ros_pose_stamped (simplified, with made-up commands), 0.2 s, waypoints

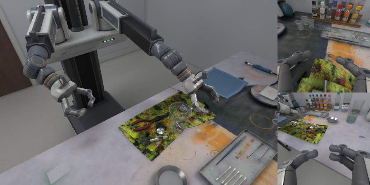R 657 -236 101, 75 41 -53, 47 -88 -1, 25, tips 0 -22 130, 12 20 131, -12 20 130. L 894 166 57, 79 17 -59, 22 -98 1, 59, tips 0 38 137, 12 -37 139, -12 -39 139. Camera 1149 -351 543, -65 44 -62, 59 81 -3
right_pose: {position: {x: 0.6573, y: -0.2362, z: 0.1006}, orientation: {x: -0.848, y: -0.212, z: -0.470, w: 0.122}}
right_gripper: {position: 0.0246}
right_thumb: {thumb_x: 0.0000, thumb_y: -0.0216, thumb_z: 0.1296}
right_index: {index_x: 0.0115, index_y: 0.0202, index_z: 0.1306}
right_middle: {middle_x: -0.0115, middle_y: 0.0202, middle_z: 0.1305}
left_pose: {position: {x: 0.8944, y: 0.1655, z: 0.0573}, orientation: {x: -0.885, y: -0.098, z: -0.453, w: 0.046}}
left_gripper: {position: 0.0595}
left_thumb: {thumb_x: 0.0000, thumb_y: 0.0383, thumb_z: 0.1371}
left_index: {index_x: 0.0115, index_y: -0.0372, index_z: 0.1385}
left_middle: {middle_x: -0.0115, middle_y: -0.0394, middle_z: 0.1390}

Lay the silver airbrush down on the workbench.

right_pose: {position: {x: 0.6570, y: -0.2363, z: 0.1008}, orientation: {x: -0.848, y: -0.212, z: -0.470, w: 0.122}}
right_gripper: {position: 0.0242}
right_thumb: {thumb_x: 0.0000, thumb_y: -0.0220, thumb_z: 0.1305}
right_index: {index_x: 0.0115, index_y: 0.0199, index_z: 0.1305}
right_middle: {middle_x: -0.0115, middle_y: 0.0203, middle_z: 0.1304}
left_pose: {position: {x: 0.8695, y: 0.1757, z: 0.0913}, orientation: {x: -0.885, y: -0.100, z: -0.451, w: 0.048}}
left_thumb: {thumb_x: 0.0000, thumb_y: 0.0387, thumb_z: 0.1373}
left_index: {index_x: 0.0115, index_y: -0.0374, index_z: 0.1385}
left_middle: {middle_x: -0.0115, middle_y: -0.0385, middle_z: 0.1391}
